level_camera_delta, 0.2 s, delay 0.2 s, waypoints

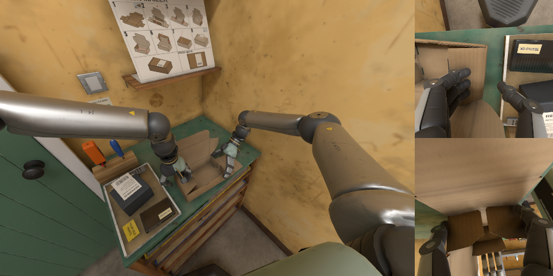R 51 593 449, -56 69 -46, 57 -9 -82, 126, tips 0 -73 145, 23 61 148, 0 76 144, -23 81 142. L -126 521 326, 3 100 7, -83 6 -55, 49, tips 0 34 145, 23 -32 146, 0 -32 147, -23 -33 147. Base. Head -16 41. Camera 1466, 0 66 75, 100 0 0

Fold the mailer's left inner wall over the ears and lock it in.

R499500500501501501492t500509503i500501500m500490503r500498501 L515527510516501483502t500500500i500497500m500498501r500500500 B500500500
